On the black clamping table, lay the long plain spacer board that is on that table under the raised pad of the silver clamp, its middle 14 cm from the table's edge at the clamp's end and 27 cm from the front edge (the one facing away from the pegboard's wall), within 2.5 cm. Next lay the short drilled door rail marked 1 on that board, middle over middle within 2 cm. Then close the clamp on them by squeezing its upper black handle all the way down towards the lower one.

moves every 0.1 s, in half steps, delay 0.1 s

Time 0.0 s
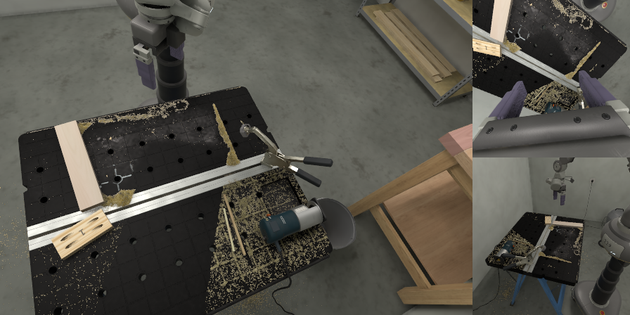C561 R478613360500600500544500590094e474500424

hold
R500502500
R500508500e500510500
R500520500e500520500
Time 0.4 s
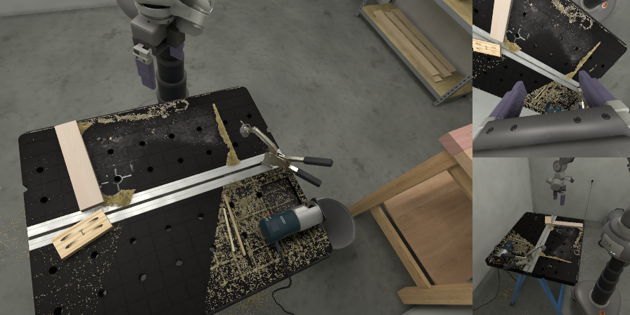C561 R478613359500600500544500590094e474500424

R500532500e500534500
R499544502e500544500
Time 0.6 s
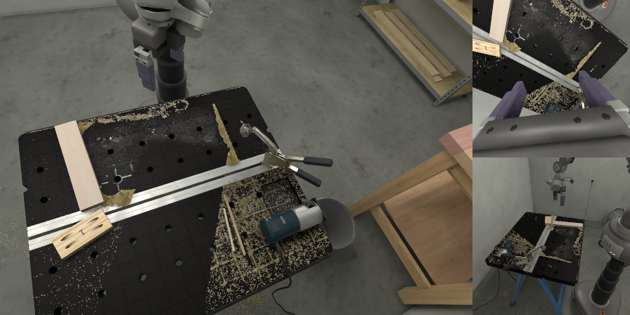C561 R478615359500600500544500590094e474503424

R499554502e501552498
R499564502e501558496
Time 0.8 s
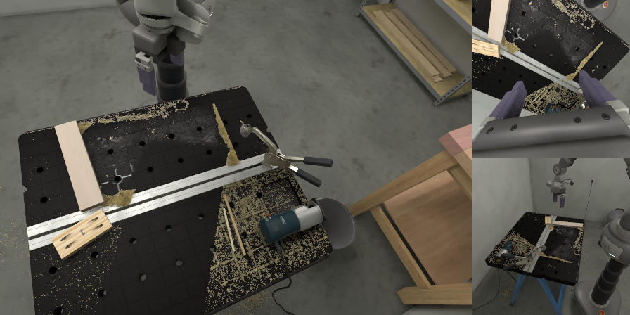C561 R478618359500600500544500590094e474504424

R500564500e501560496
R502560501e500558497
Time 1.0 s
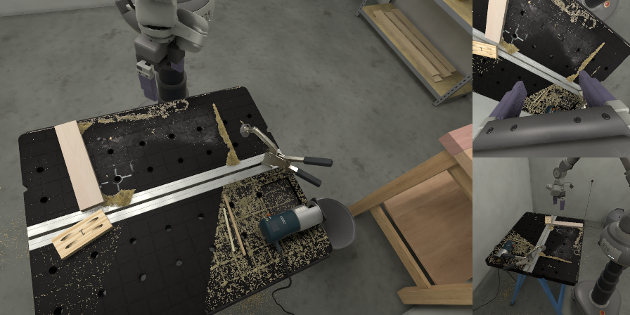C561 R477625360500600500544500590094e474511424

R500556500e500556500
R500554500e500556500
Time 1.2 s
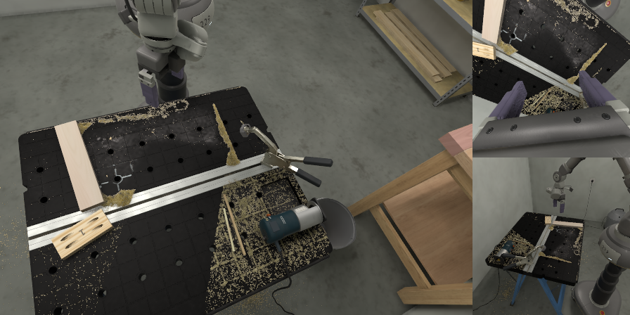C561 R478630360500600500544500590094e474516424

R500556500e500556500
R500554500e499556502
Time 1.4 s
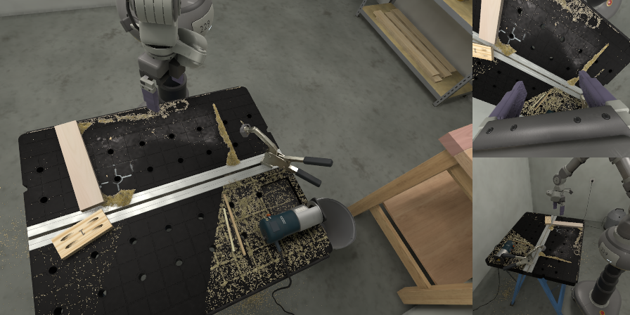C561 R478634359500600500544500590094e474521423

R502554501e499556502
R499556502e500556500
